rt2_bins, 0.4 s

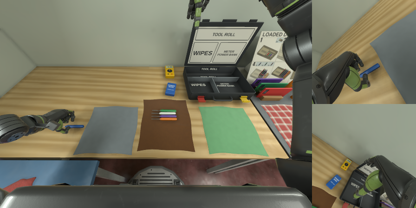R 599 -137 371, 0 0 -100, 100 0 0, 96, tips 15 -12 123, 21 106 124, 4 106 125, -13 107 122, -28 104 102. L 344 413 17, 2 -1 -100, -100 -2 -2, 14, tips 17 -26 106, 17 -67 108, 7 -43 74, -10 -41 66, -21 -39 60. Base. Head 0 52. Camera 96 2 504, 61 0 -79, 0 -100 0

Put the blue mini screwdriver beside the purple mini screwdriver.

0 128 128 128 128 128 128 0 128 128 128 128 128 128 128 128 128 128 128 128 128 128 128 127 127 114 128 128 128 218 128 128 128 128 128 128 128 128 128 128 128 128 128 128 128 128 128 128 128 128
